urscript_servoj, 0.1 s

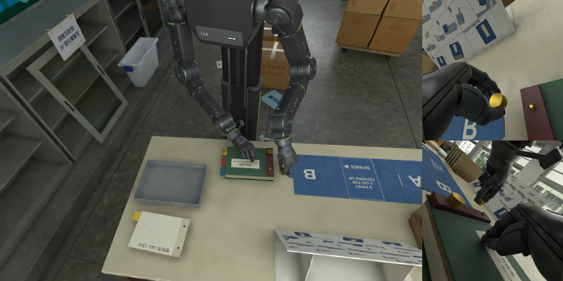R joints 11 -4 -67 63 10 -3 -1, 331 231 828, 23 45 -86, 38 77 51, 0, tips 12 40 103, 20 41 105, 5 42 105, -8 35 51, -18 33 47. L joints -24 20 3 109 -11 -62 57, 343 366 844, 0 0 -100, -71 -70 0, 17, tips 12 -25 104, 20 -55 105, 5 -53 105, -8 -35 48, -18 -34 43. Torso joints 889. Base. Camera 946 424 1720, -55 -35 -76, -45 89 -8
servoj([0.1978, -0.0634, -1.1633, 1.0965, 0.1801, -0.0593, -0.0195]) # right
rq_move(255) # right
set_thumb([0.012, 0.040, 0.103]) # right
set_index([0.020, 0.041, 0.105]) # right
set_middle([0.005, 0.042, 0.105]) # right
set_ring([-0.008, 0.035, 0.051]) # right
set_little([-0.018, 0.033, 0.047]) # right
servoj([-0.4251, 0.3406, 0.0607, 1.9048, -0.1908, -1.0734, 0.9944]) # left
rq_move(202) # left
set_thumb([0.012, -0.025, 0.104]) # left
set_index([0.020, -0.055, 0.105]) # left
set_middle([0.005, -0.053, 0.105]) # left
set_ring([-0.008, -0.035, 0.048]) # left
set_little([-0.018, -0.034, 0.043]) # left
set_torso([0.889])
set_base([0.000, 0.000, 0.0000])

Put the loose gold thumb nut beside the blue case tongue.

servoj([0.2054, -0.0736, -1.1709, 1.0581, 0.1857, -0.0472, -0.0157]) # right
set_thumb([0.013, 0.042, 0.102]) # right
set_index([0.018, 0.036, 0.104]) # right
set_middle([0.005, 0.035, 0.104]) # right
set_ring([-0.008, 0.034, 0.051]) # right
servoj([-0.3970, 0.3374, 0.0459, 1.7573, -0.2223, -0.9578, 1.0283]) # left
rq_move(250) # left
set_thumb([0.015, -0.042, 0.098]) # left
set_index([0.019, -0.045, 0.102]) # left
set_middle([0.005, -0.047, 0.102]) # left
set_ring([-0.009, -0.036, 0.047]) # left
set_little([-0.018, -0.035, 0.043]) # left
set_torso([0.888])
